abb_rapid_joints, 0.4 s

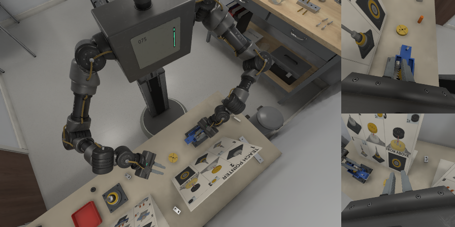R joints 26 43 -19 114 -71 -28 -106, 538 -251 1048, 53 47 -71, 66 -75 0, 17. L joints 58 28 -92 94 -35 -7 -125, 479 15 926, 6 -68 -73, -100 -9 0, 18. Torso joints 901. Base. Camera 617 -207 1837, -36 17 -92, 52 86 -4
T_ROB_R: MoveAbsJ [26.0,43.3,-19.2,114.5,-70.7,-28.3,-105.9], vmax, fine, tool0;
T_ROB_R: g_MoveTo 16.7;
T_ROB_L: MoveAbsJ [58.2,28.1,-91.6,93.8,-34.8,-6.9,-125.3], vmax, fine, tool0;
T_ROB_L: g_MoveTo 17.6;
Set_torso [901.2];
Set_base [0.0,0.0,0.0];

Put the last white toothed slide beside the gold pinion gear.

T_ROB_R: MoveAbsJ [26.0,43.3,-19.2,114.6,-70.7,-28.4,-105.7], vmax, fine, tool0;
T_ROB_L: MoveAbsJ [60.4,32.0,-89.2,102.3,-37.2,-11.9,-117.7], vmax, fine, tool0;
T_ROB_L: g_MoveTo 26.6;
Set_base [-0.1,0.0,0.0];
